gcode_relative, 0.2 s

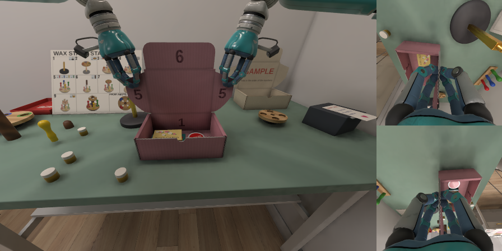R 559 -146 1026, 2 24 -97, -65 74 17, 0, tips 0 -6 123, 8 0 123, 0 8 123, -7 0 122. L 562 137 1025, 2 -24 -97, 63 75 -18, 1, tips 0 6 122, 8 0 122, 0 -8 122, -6 0 123. Base. Head -3 30. Camera 167 -5 1104, 86 -5 -50, -5 -100 0

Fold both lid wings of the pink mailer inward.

T1 G91 G1 X-5.1 Y0.4 Z0.0 A0.0 B-0.4 C-7.5 S0.0
T2 G91 G1 X-5.8 Y-0.9 Z-0.3 A-0.3 B-0.4 C8.0 S0.0
